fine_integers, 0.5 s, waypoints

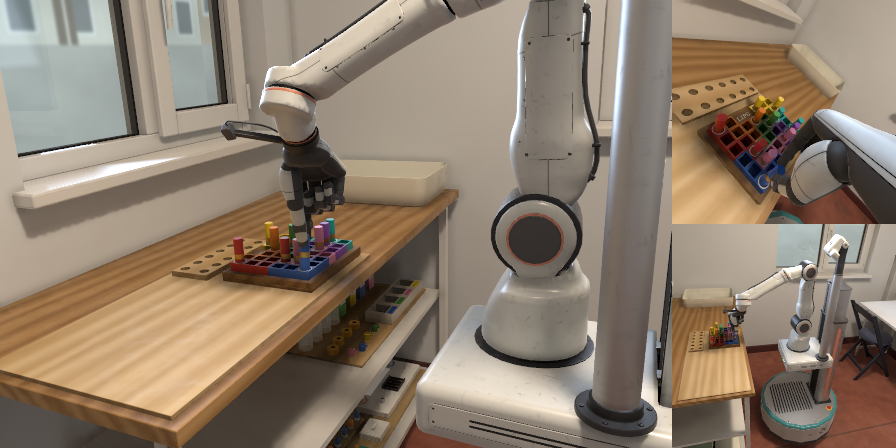R 494 -70 113, -1 5 -100, 30 -95 -5, 4, tips 22 48 177, 22 85 178, 9 62 95, -14 59 85, -31 57 77. Base. Camera -63 840 426, 46 -85 -27, -89 -46 -5
49371,-6994,11308,-30525,-4647,94,428,2158,4787,17697,2227,8471,17845,900,6218,9532,-1412,5921,8480,-3070,5721,7689,0,0,0

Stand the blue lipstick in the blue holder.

49358,-6795,11153,-30877,-4691,128,0,2261,5973,17333,2432,7268,17416,914,6209,9481,-1403,5930,8381,-3028,5724,7658,-8,7,-1
